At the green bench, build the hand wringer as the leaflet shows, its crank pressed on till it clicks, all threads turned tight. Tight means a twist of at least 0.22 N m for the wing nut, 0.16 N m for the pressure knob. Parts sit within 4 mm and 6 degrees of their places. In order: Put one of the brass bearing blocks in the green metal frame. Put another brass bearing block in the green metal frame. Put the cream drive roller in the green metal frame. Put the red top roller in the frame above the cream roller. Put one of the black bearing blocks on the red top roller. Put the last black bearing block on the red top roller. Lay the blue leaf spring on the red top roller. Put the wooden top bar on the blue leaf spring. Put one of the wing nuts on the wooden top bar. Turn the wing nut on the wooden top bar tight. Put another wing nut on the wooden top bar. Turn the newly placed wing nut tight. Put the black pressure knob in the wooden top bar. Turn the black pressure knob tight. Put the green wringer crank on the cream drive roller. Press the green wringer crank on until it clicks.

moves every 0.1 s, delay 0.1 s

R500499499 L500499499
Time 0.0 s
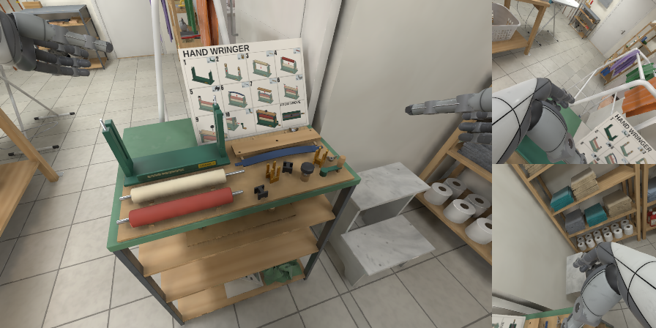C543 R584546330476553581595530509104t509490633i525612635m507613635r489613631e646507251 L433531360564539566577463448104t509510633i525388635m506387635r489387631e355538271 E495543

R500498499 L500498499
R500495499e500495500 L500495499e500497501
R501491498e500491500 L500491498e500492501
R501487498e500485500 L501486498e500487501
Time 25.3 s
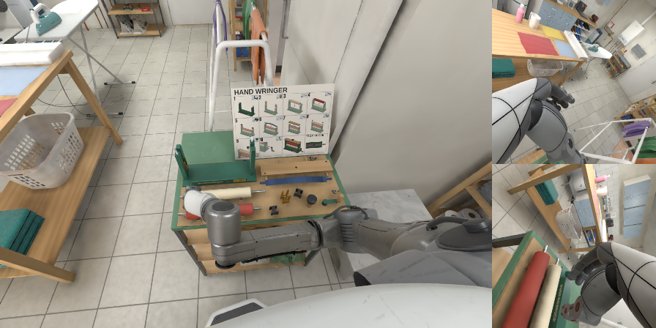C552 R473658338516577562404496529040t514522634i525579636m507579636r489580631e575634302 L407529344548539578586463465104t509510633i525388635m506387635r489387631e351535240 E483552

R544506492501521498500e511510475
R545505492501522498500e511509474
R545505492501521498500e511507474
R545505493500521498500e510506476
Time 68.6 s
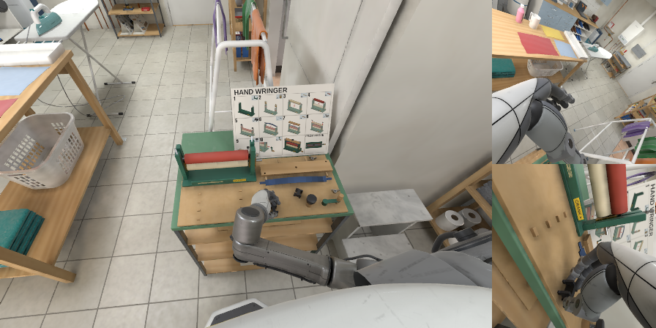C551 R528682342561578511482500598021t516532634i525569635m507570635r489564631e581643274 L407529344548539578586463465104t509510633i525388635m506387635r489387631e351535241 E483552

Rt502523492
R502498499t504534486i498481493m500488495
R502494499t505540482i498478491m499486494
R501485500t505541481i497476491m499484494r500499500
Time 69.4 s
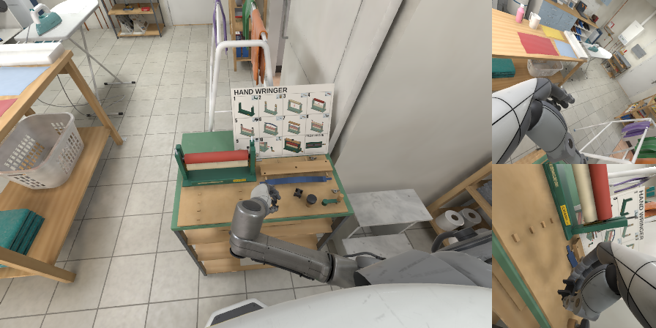C551 R527670343560579513479500598021t516533634i524570635m506570636r489563631e580643275 L407529344548539578586463465104t509510633i525388635m506387635r489387631e351535240 E483552

R478452509500489500500t503532487i498480493m500486494e468506499
R475452510500487499500t502529489i497482494m499487495
R474452511501487499500t502528489i498483494
R474452511501486500500t502527490m499488495
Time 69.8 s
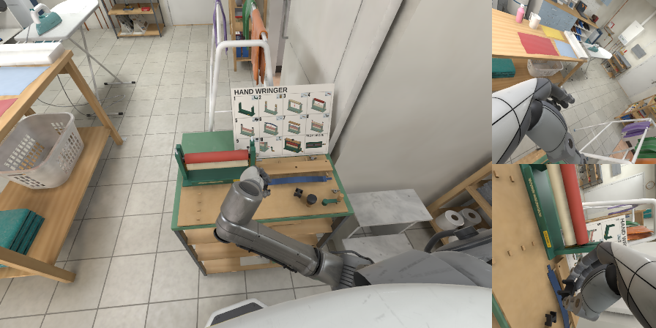C551 R517651347558579522463500593021t516533634i525570635m507570636r489563631e570644277 L407528344548539578586463465104t509510633i525388635m506387635r489387631e351535241 E483552

R474452512500486500500t502526490i498484494
R473455511500486500500t502526491
R471461512500485500500t502526490e478487534
R469472513500484500500t502529489i498483494
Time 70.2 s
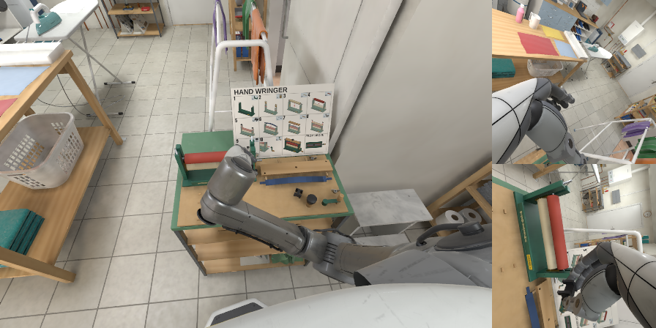C552 R505632352552578534446500584021t516532634i525569635m507570636r489563631e560641289 L407528344548539578586463465104t509510633i525388635m506387635r489387631e351535240 E483552

R467484514500482500500t502531488i498482494m500488495
R466493515500481501500t503532487i498481493m500487494
R465498516500481501500t503532487e497490521
R464499517500481501500t503532487e501487526
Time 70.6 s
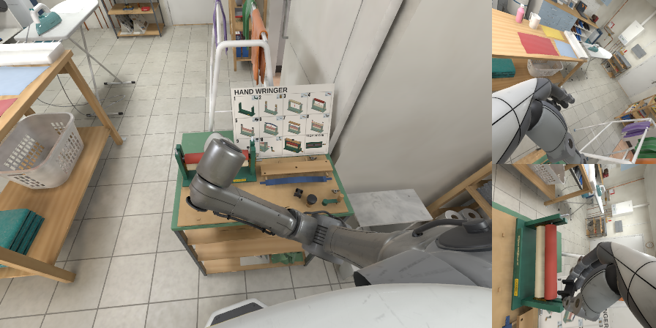C552 R491626359542578546426501568021t516532634i526569635m507570636r489563631e555637299 L407529344548539578586463465104t509510633i525388635m506387635r489387631e351535240 E483552

R464500517500480501500t503532487e501486525
R464500517500480501500t503532487
R464500516500480501500t503532487
R464500516500480502500t503532487
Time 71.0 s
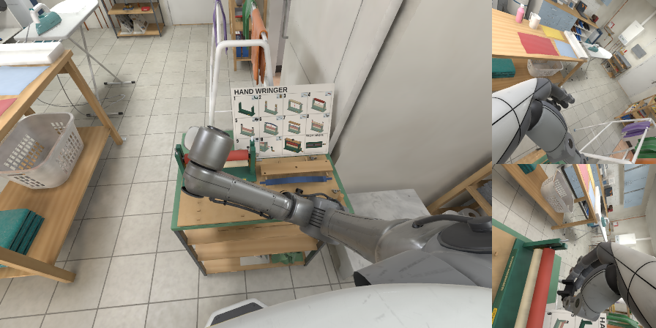C552 R475626367529578555411501545021t516532634i526569635m508570636r489563631e553631309 L407528344548539578586463466104t509510633i525388635m506387635r489387631e351535240 E483552

R465500517500480502500t503532487
R465501518500480501500t503532487
R465502518500480501500t503532487
R466507517500481501500t503532487
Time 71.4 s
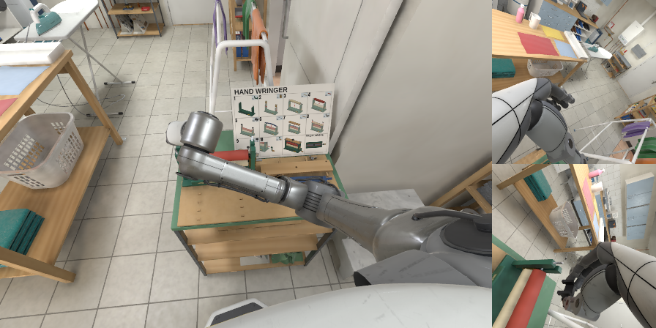C552 R458626374513578561402501519021t516532634i526569635m508570636r489563631e551625317 L407528344548539578586463466104t509510633i525388635m506387635r489387631e351535240 E483552

R468514516500482502500t503532487
R474520514499484502500t503532487
R483523510500489501500t503532487
R492521505500494501500t503532487
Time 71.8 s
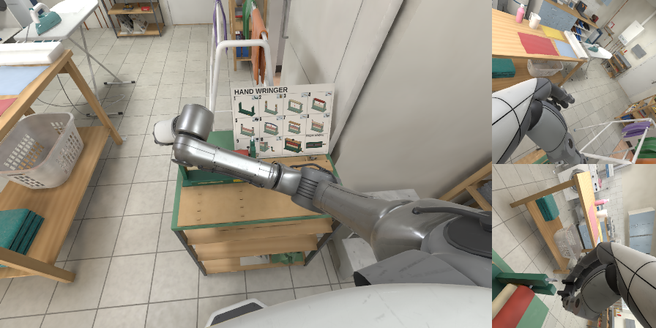C552 R445632380498578562400501496021t516532634i526569635m508570636r489563631e548619323 L407528343548539578586463466104t509510633i525388635m506387635r489387631e351535240 E483552

R498516501t503532487
R501509500500499501500t503532487
R502504499t504532487
Rt504532487
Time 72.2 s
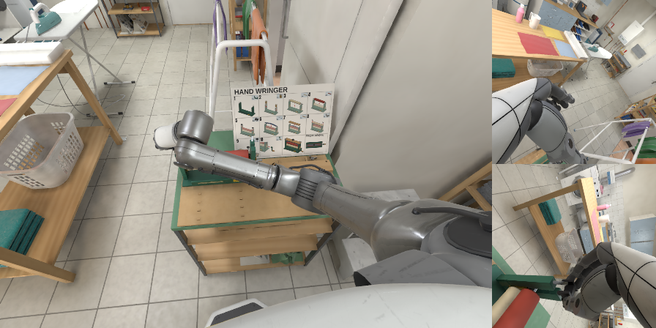C552 R443638381495578562400500492021t516532634i526569635m508570636r489563631e548619323 L407528343548539578586463465104t509510633i525388635m506387635r489387631e351535240 E483552

Rt504532487
Rt504532487
Rt504532487
R501501500499500501500t504532487
R501503500499500502500t504532487
R501505500499499503500t504532487
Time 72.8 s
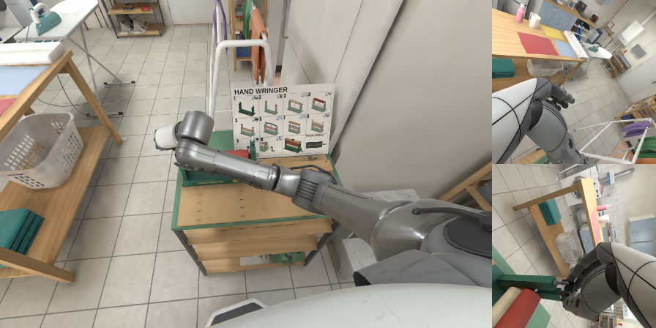C552 R443638381495579562400500492021t516532634i526569635m508570636r489563631e548620323 L407528343548539578586463465104t509510633i525388635m506387635r489387631e351535240 E483552

R501506499t504532487
R502508499500500502500t504532487
R501512499500500501500t504532487
R501517499t504532487
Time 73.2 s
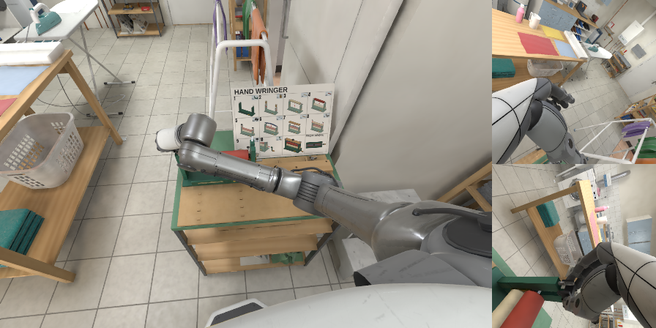C552 R443641381492579561400497491021t516532634i526569635m508570636r489563631e549621321 L407528343548539578586463465104t509510633i525388635m506387635r489387631e351535240 E483552

R501518499t504532487
R502518499t504532487
R502513499t504532487
R502508499t504532487m498486494
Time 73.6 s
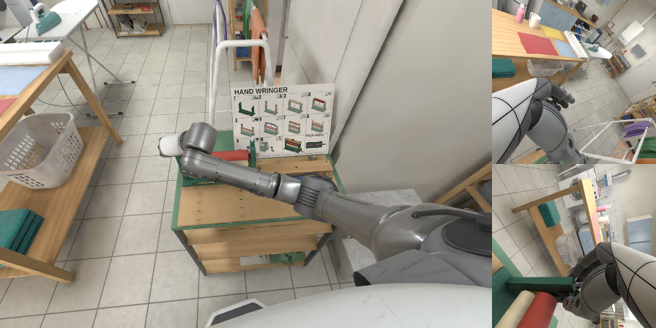C552 R443649381492579561400497491021t516532634i526569635m508570636r489564631e549624318 L407528343548539578586463465104t509510633i525388635m506387635r489387631e351535240 E483552

R502504500t504532487r500495498
R502502500t504532487
Rt505532487r500494498
Rt505532487i497481493
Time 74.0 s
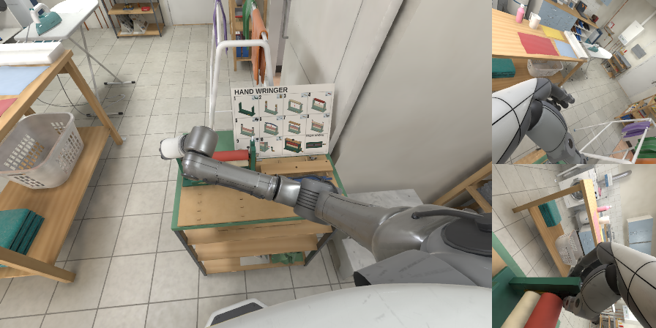C552 R443651382492579561400497491021t516532634i526569635m506570636r489565631e549624318 L407528344548539578586463465104t509510633i525388635m506387635r489387631e351535240 E483552

Rt505533487
R501499500500500500500t505533487
Rt505533487
Rt505533487
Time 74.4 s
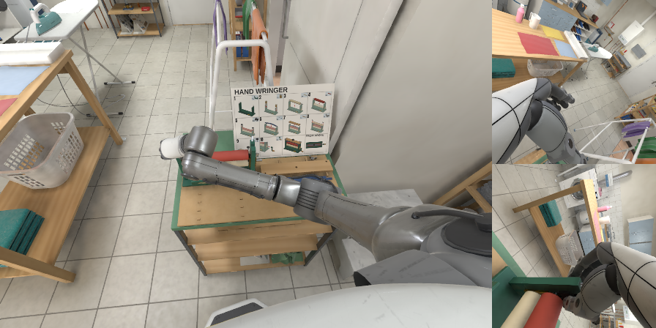C552 R443651382492579561400497491021t516532634i525569635m506570635r489564631e549624319 L407528344548539578586463465104t509510633i525388635m506387635r489387631e351535240 E483552

R502499499t504533487
R501499499500500500500t504533487
Rt504533487
Rt504533487
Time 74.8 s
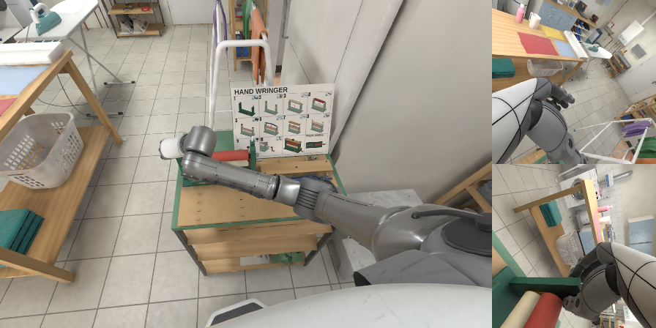C552 R443651381492579561400498490021t516532634i525569635m506570635r489564631e549623319 L407528344548539578586463465104t509510633i525388635m506387635r489387631e351535240 E483552

Rt504533487
Rt504533487
Rt502517495i498490497m500493498r500498499
Rt500501500i500499500m500499500r500499500
Rt500499500i500501500m500501500r500501500
Rr500501500
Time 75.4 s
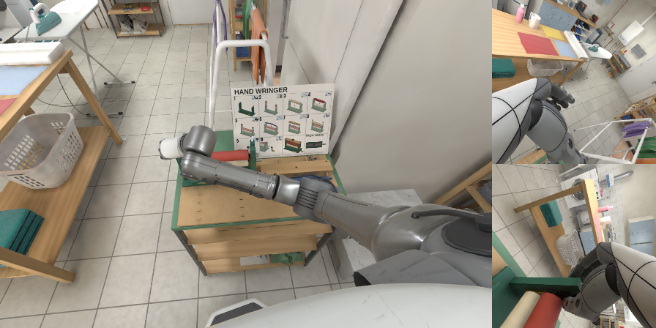C552 R442651381492579561400498490023t515530634i525570635m506570636r489564631e549623319 L407528344548539578586463465104t509510633i525388635m506387635r489387631e351535240 E483552

Rt500500499i500501500m500501500r500502500
Ri500501500m500501500
Rt499496500i500505500m500505500r500505500
Rt499493500i500507500m500506499r500510500
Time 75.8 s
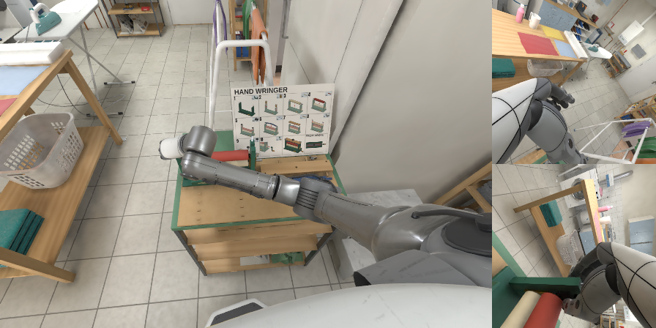C552 R443651381492579561400498491026t515529634i525572635m506572636r489566631e549623318 L407528344548539578586463465104t509510633i525388635m506387635r489387631e351535240 E483552

Rt499495500i500505500m500504499r500510500
Rt500498500i500501500
R502497497500500501500
R503494492
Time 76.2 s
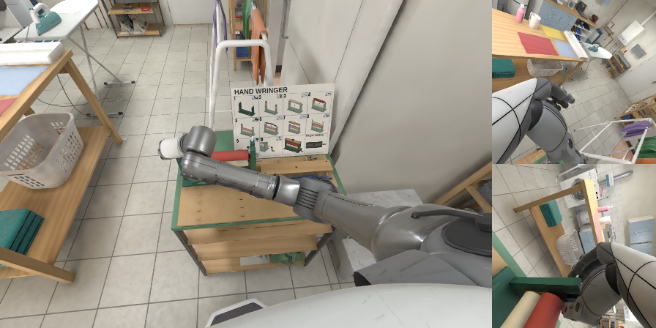C552 R443651381492579561400497491036t514524634i525577635m506577635r489577631e549624318 L407528343548539578586463465104t509510633i525388635m506387635r489387631e351535240 E483552

R504489485500501501500
R505483478
R504481477
R503483481
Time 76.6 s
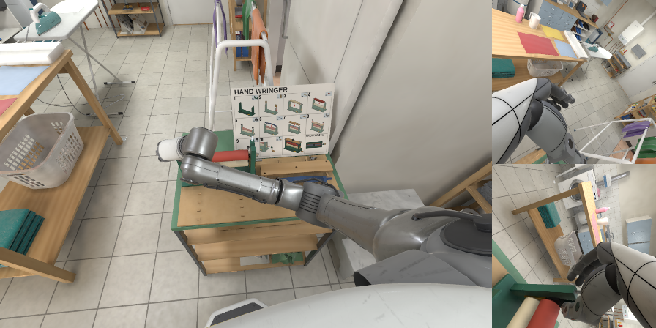C552 R444646375492579561400496491036t514524634i525576635m506577635r489577631e551625316 L407528343548539578586463465104t509510633i525388635m506387635r489387631e351535240 E483552

R502489489
R502495495
hold
hold
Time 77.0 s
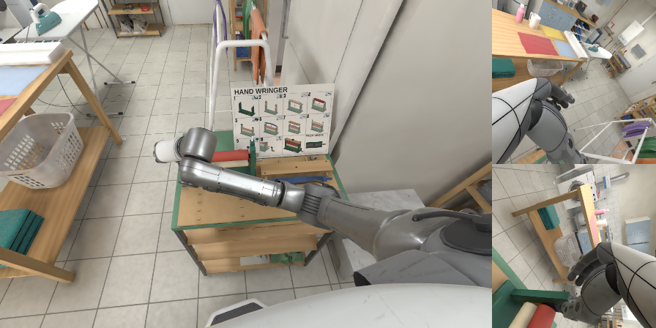C552 R444642371492579561400496491036t514524634i525576635m506577635r489577631e551626316 L407528344548539578586463465104t509510633i525388635m506387635r489387631e351535240 E483552

hold
hold
hold
R502499499
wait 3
R506500493500499500500t500498500i500503500m500503500r500503500
R512501485500497500500
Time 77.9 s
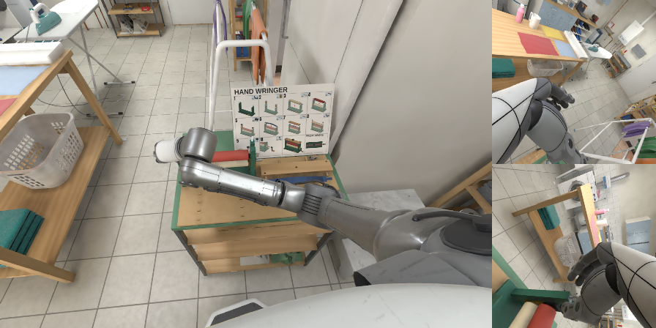C552 R444642371492579561400496491036t514524634i525576635m506577635r489577631e551626316 L407528344548539578586463465104t509510633i525388635m506387635r489387631e351535240 E483552

R522503475499495499500
R531505470499493499500t500499500
R541508472499491499500
R547511478499489499500
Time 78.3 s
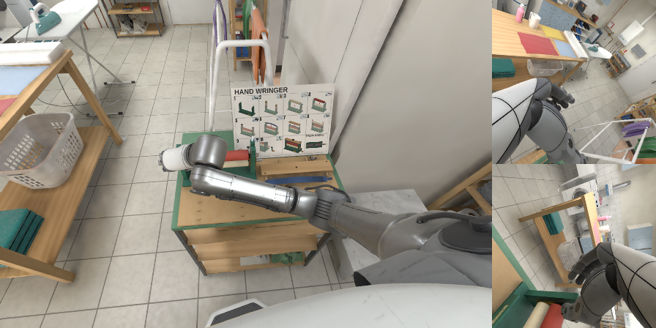C552 R452644362489579560401497485041t514523634i525579635m506580635r489580631e561628313 L407528344548539578586463465104t509510633i525388635m506387635r489387631e351535240 E483552

R553512485498487498500
R556513491498486498500
R558514495498485498500
R559514495498485498500
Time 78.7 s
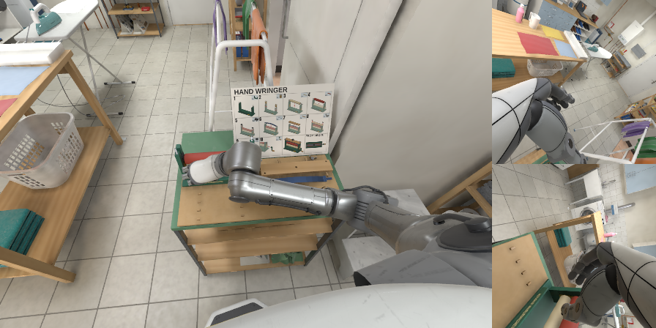C552 R471648355480580557405499468041t514522634i525579635m506580635r489580631e585625312 L407528344548539578586463465104t509510633i525388635m506387635r489387631e351535240 E483552

R559513495498485498500e561458504
R558512495497485498500
R558510495497485498500
R558507496498486498500
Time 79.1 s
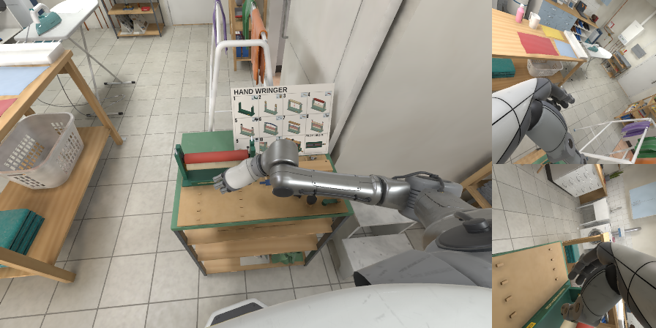C552 R497655352470582548415500447041t514522634i525579635m506580635r489580631e616603313 L407528344548539578586463465104t509510633i525388635m506387635r489387631e350535240 E483552

R559504496498486498500
R559502496498485498500e531441504
R559500496498485498500e525450499
R559500495497485498500e521462493
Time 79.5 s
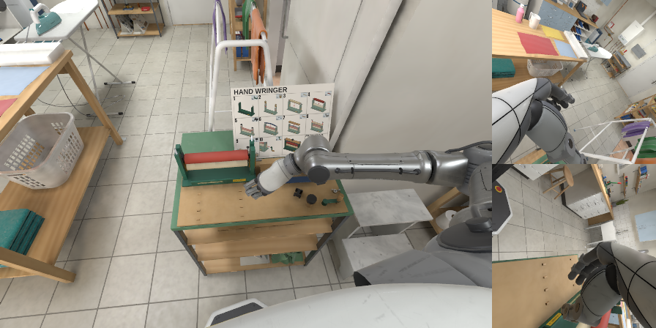C552 R517657350464583541426501433041t514522634i525579635m506580635r489580631e627584314 L407528344548539578586463465104t509510633i525388635m506387635r489387631e350535240 E483552

R558499496497485498500
R556501497498485498500
R551507503498486498500
R545515511498488498500
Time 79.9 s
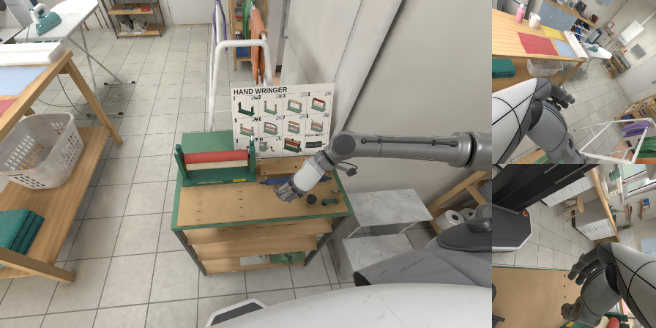C552 R543657348457585530444501417041t514522634i525579635m506580635r489580631e637571308 L407528344548539578586463465104t509510633i525388635m506387635r489387631e350535240 E483552

R534524519498490498500
R525529524499492499500
R517525522499495499500
R511517515500497498500
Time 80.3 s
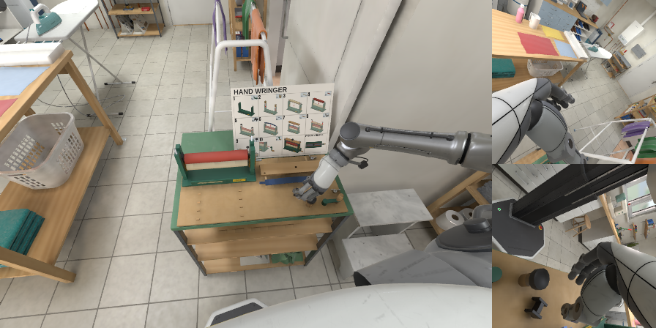C552 R555666354454586523454500411041t514522634i525579635m506580635r489580631e634576310 L407528344548539578586463465104t509510633i525388635m506387635r489387631e350535240 E483552

R505508507
hold
hold
hold
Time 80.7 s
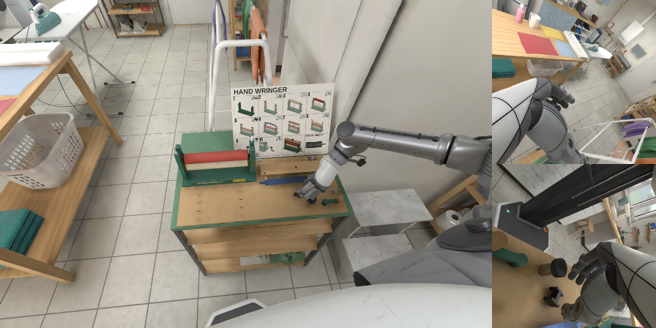C552 R558671358455587521457500410041t514522634i525579635m506580635r489580631e631580311 L407528344548539578586463465104t509510633i525388635m506387635r489387631e350535240 E483552

hold
hold
R500499500
R499499500
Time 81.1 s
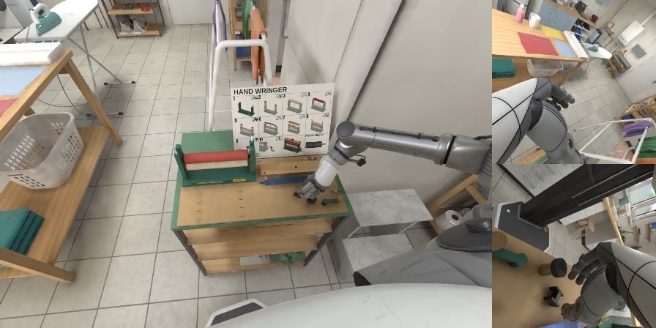C552 R558671358455587522457500410041t514522634i525579635m506580635r489580631e631580311 L407528344548539578586463465104t509510633i525388635m506387635r489387631e350535240 E483552

hold
hold
hold
R499503500e496502504
R498508500e494505505
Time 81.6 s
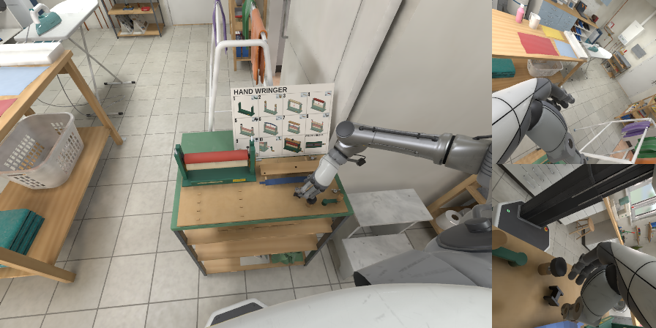C552 R558671358455587522457500410041t514522634i525579635m506580635r489580631e631580312 L407528344548539578586463465104t509510633i525388635m506387635r489387631e350535240 E483552

R497514500
R495517500
R496518501
R496515501
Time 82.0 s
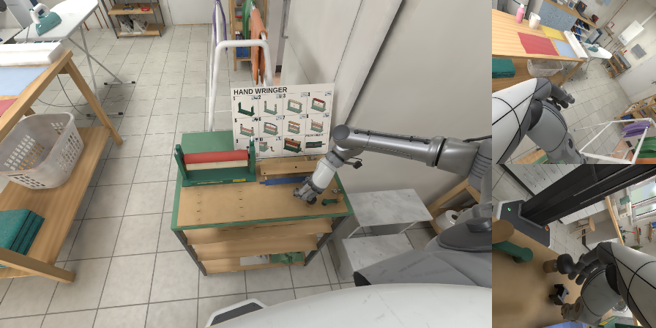C552 R556677359455587522457500410041t514522634i525579635m506580635r489580631e628585313 L407528344548539578586463465104t509510633i525388635m506387635r489387631e350535240 E483552

R497511500
R498507499
R500503499
hold
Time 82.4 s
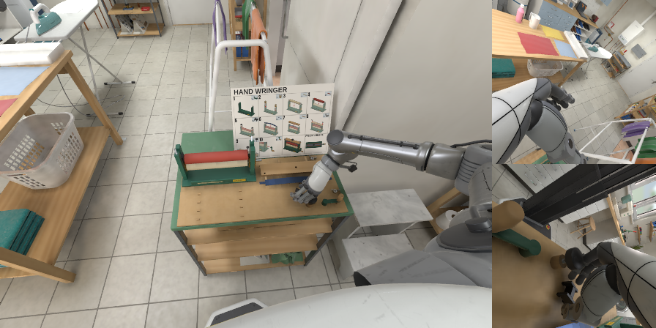C552 R555681359455587522457500410041t514522634i525580635m506580635r489580631e626587313 L407528344548539578586463465104t509510633i525388635m506387635r489387631e350535240 E483552

R500500500t500501500m500499500r500498500
R500500500t501505500m500495500r500495500
Rt501508500m500492500r500491500
Rt502510500m500490500r500490500
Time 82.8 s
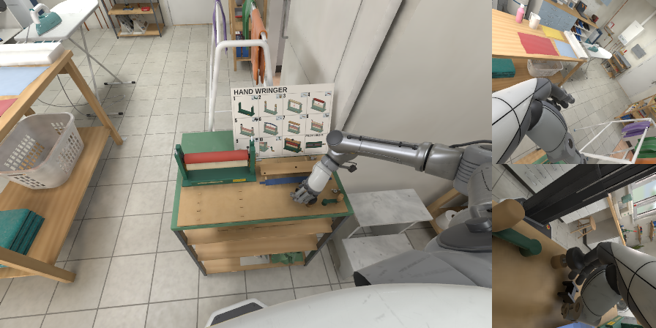C552 R555682360456587522457500410039t514524634i525580635m506578635r489578631e626588314 L407528344548539578586463465104t509510633i525388635m506387635r489387631e350535240 E483552

Rt500502500i500497500m500501500r500498500
Rt501514496i499489498m500500499
Rt503531487i498479494m500494496
Rt505540479i498475491m500489495
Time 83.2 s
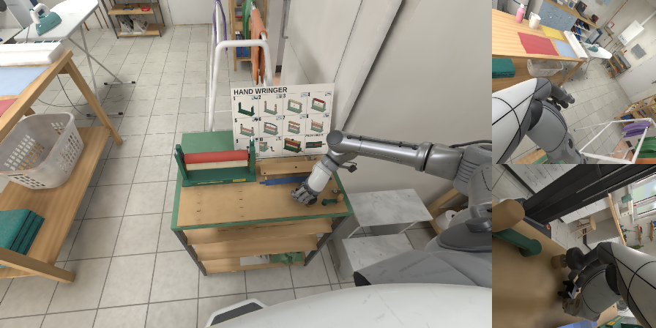C552 R555682360456587522457500410027t516532633i525577635m506574635r489572631e626588314 L407528344548539578586463465104t509510633i525388635m506387635r489387631e350535240 E483552

Rt504535482i498477492m500488495
Rt504536482i498473491m499483495r500498500
Rt504535482m499483494r500497500
Rt504535482r500497500
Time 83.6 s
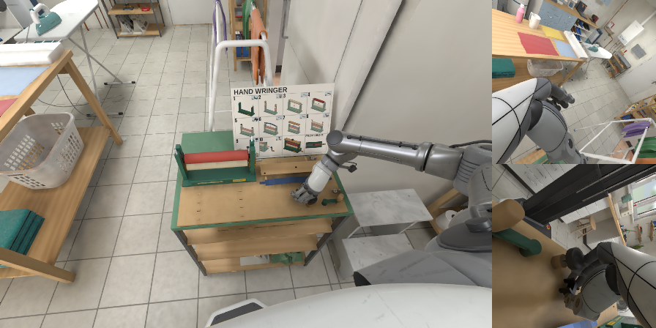C552 R555682360456587522457500410021t517538632i524575634m507574635r489573631e626588314 L407528344548539578586463465104t509510633i525388635m506387635r489387631e350535240 E483552

Rt504536481
Rt504536481
Rt504536482
R501496499t503536482i498474491
R501491499t503536482
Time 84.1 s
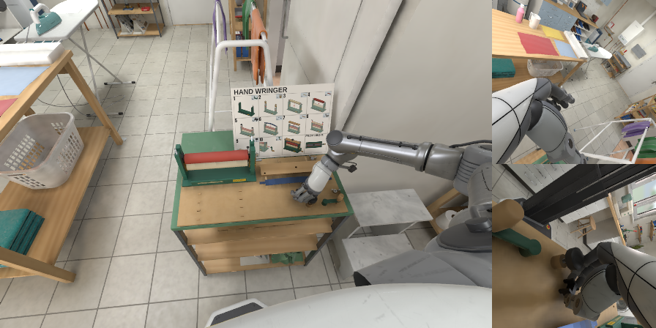C552 R555682360456587522456500410021t517537632i524574635m507574635r489570631e626588314 L407528344548539578586463465104t509510633i525388635m506387635r489387631e350535240 E483552

R500481500t503536482m499484494
R498472501500501501500t503533484i497477492m499485494
R491467503500505501500t501526489i497481494m499487496e507480503
R485466506500509500500t501524490i498482495m499488496
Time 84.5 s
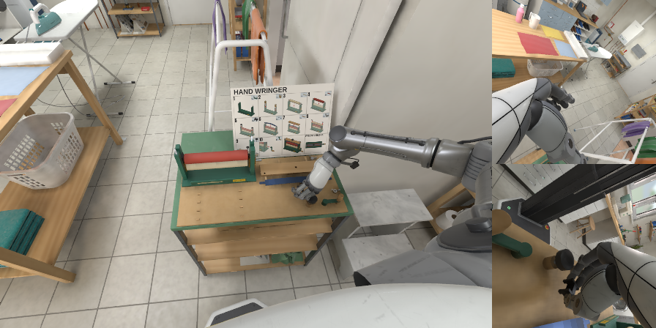C552 R554673360456587522455500411021t516537632i525574635m507574635r489570631e629581313 L407528344548539578586463465104t509510633i525388635m506387635r489387631e350535240 E483552

R478469510500513500500t501523491i498483495
R474473514500516501500t501523491i499484495m500489496
R472475515500518501500t501527489i498482495
R470475516500519501500t502531486i498480493m500488495
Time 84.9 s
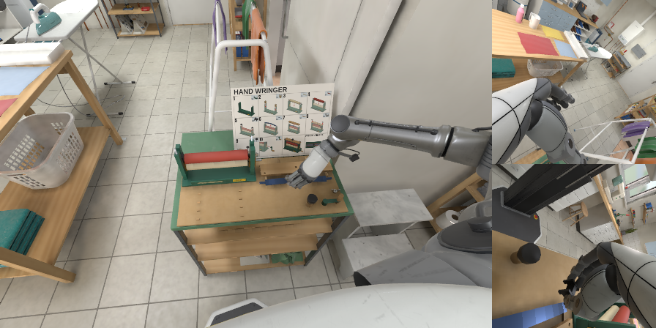C552 R547663364460587529441500419021t516536633i525573635m506573635r489570631e630577314 L407528344548539578586463465104t509510633i525388635m506387635r489387631e350535240 E483552

R470476515500519500500t503535483i498478492m499486494
R470476515501519500500t503534483
R470475515501519501500t503537482i498475491m499483494r500497500
R470475515501520501500t503537482
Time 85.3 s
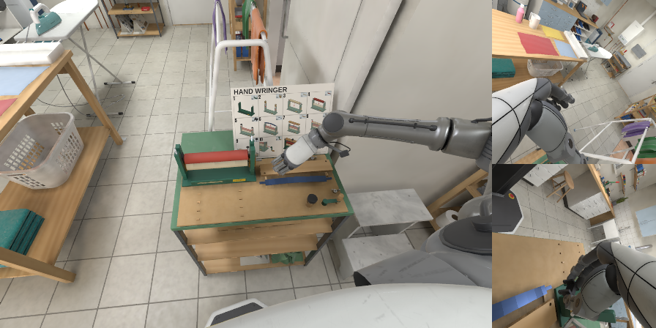C552 R535653372470587538422501437021t516536632i525573635m507573635r489570631e629573318 L407528344548539578586463466104t509510633i525388635m506387635r489387631e350535240 E483552

R470475516501519501500t503537482
R469475515501519501500t503536483i496477492m499484494
R469476515501519501500t503535484i496478493m499485494
R469476515501519500500t503533485i497479493
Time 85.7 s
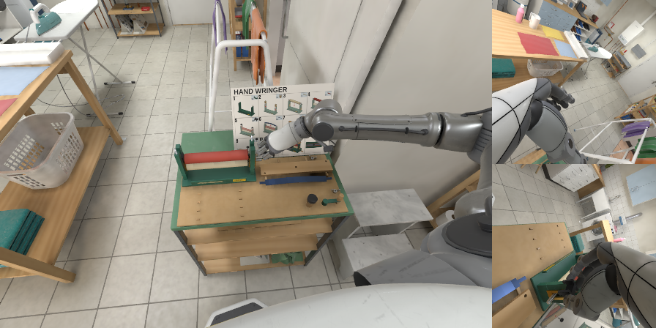C552 R524643379481587545408500461021t516535633i526572635m507572635r489567631e625572322 L407528344548539578586463466104t509510633i525388635m506387635r489387631e350535240 E483552

R472479515501518500500t503532486i498479493m500486495
R475483514501516501500t502531487i498480493
R482493510501512501500t502530488
R488501506501508500500t502529488i497481494m499487495
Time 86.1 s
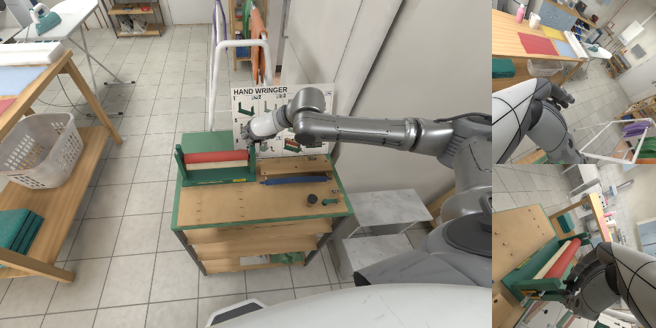C552 R512634386493587548401500487021t516535633i525572635m507572635r489567631e616583326 L407528344548539578586463466104t509510633i525388635m506387635r489387631e351535240 E483552

R495507502501504500500t502528488i498482494
R499507500t501522492i498486496m499490496
R501505499t500518494i499488497m500491497
Rt500519494m500490497
